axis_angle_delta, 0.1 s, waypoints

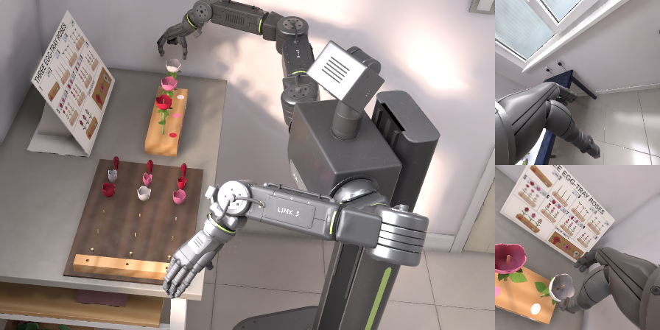R 290 -753 210, 0 0 -100, 88 -48 0, 60, tips 13 3 105, 20 75 106, 5 76 106, -8 34 55, -18 32 50. L 484 271 353, 0 0 -100, -94 -34 0, 81, tips 13 10 103, 18 -89 104, 3 -90 105, -11 -90 102, -24 -88 86. Base. Camera 726 1116 1402, -28 -71 -65, -95 29 10

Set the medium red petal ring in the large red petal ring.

right position: 0.8 1.2 0.1; gripper: 6.0; thumb: 0.0 0.0 0.0; index: 0.0 0.0 0.0; middle: 0.0 -0.1 0.0; little: 0.0 0.0 0.0
left position: 0.0 0.1 0.0; rotation: -0.77 0.08 -0.63 0.2
base: 0.0 0.0 0.0
